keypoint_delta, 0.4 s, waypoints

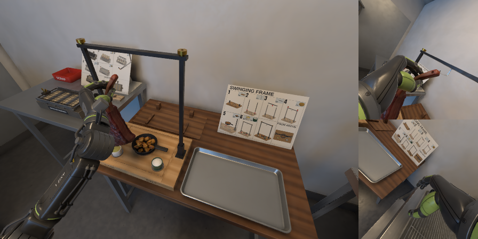R 577 404 74, 0 100 0, 9 0 100, 75, tips 15 2 124, 24 92 125, 6 92 126, -10 41 66, -22 39 59. L -236 249 451, 25 10 96, 88 40 -27, 7, tips 12 -35 124, 26 -55 125, 6 -59 125, -10 -43 56, -22 -41 51. Base. Head 0 41. Camera 1436, 0 65 76, 100 0 0

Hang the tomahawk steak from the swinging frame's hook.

R500500499501501496501500506t500500500i500500500m500500500r500500500l500500500 L497495503496497502508503498t513464481i495515493m499514493r500501500l500500500 B500501500 E497500
